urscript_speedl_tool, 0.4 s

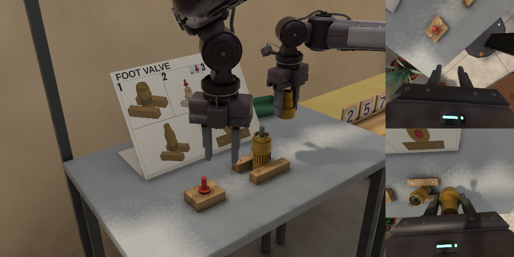R 235 407 935, 0 100 0, 81 0 59, 50. L 38 363 625, 0 100 0, 96 0 -27, 40. Base. Camera 552, -2 44 90, 100 5 0

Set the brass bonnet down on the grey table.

speedl(in_tool([0.035, 0.178, 0.070, -0.01, -0.02, 1.47]), a=5) # right
rq_move(162) # right
speedl(in_tool([0.000, 0.000, 0.000, 0.00, 0.00, 0.00]), a=5) # left
rq_move(161) # left
set_base([0.000, 0.000, 0.000])
